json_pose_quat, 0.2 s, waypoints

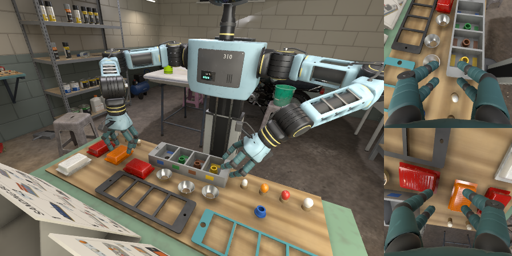R 481 -223 86, 0 0 -100, 23 -97 0, 53, tips 19 -35 131, 19 34 131, -19 34 131, -19 -34 131. L 420 162 106, 12 -60 -79, -98 -19 0, 32, tips 19 24 131, 19 -24 131, -19 -26 131, -19 26 131. Base. Camera 878 236 464, -81 -37 -47, -43 90 4
{"right": {"position": [0.481, -0.223, 0.086], "rotation": [0.000, 0.993, 0.115, 0.000], "gripper": 0.053, "thumb": [0.019, -0.035, 0.131], "index": [0.019, 0.034, 0.131], "middle": [-0.019, 0.034, 0.131], "ring": [-0.019, -0.034, 0.131]}, "left": {"position": [0.420, 0.162, 0.106], "rotation": [0.206, 0.729, -0.602, 0.252], "gripper": 0.032, "thumb": [0.019, 0.024, 0.131], "index": [0.019, -0.024, 0.131], "middle": [-0.019, -0.026, 0.131], "ring": [-0.019, 0.026, 0.131]}, "base": [0.000, 0.000, 0.000]}

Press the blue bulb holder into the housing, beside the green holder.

{"right": {"rotation": [0.001, 0.993, 0.115, 0.000], "thumb": [0.019, -0.034, 0.131]}, "left": {"position": [0.454, 0.220, 0.105], "rotation": [0.192, 0.762, -0.559, 0.263], "gripper": 0.033, "thumb": [0.019, 0.025, 0.131], "middle": [-0.019, -0.025, 0.131], "ring": [-0.019, 0.025, 0.131]}}
